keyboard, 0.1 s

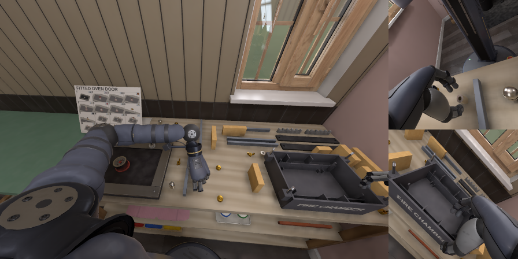R 562 413 151, 0 100 0, -16 0 99, 63, tips 15 8 124, 23 86 126, 6 86 125, -10 40 66, -21 39 60. L 3 546 263, 0 100 0, -29 0 96, 34, tips 15 -22 125, 24 -71 125, 6 -72 126, -10 -40 66, -21 -39 59. Base. Head 26 42. Camera 599, 0 67 74, 100 0 0

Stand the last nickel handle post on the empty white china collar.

L> f9
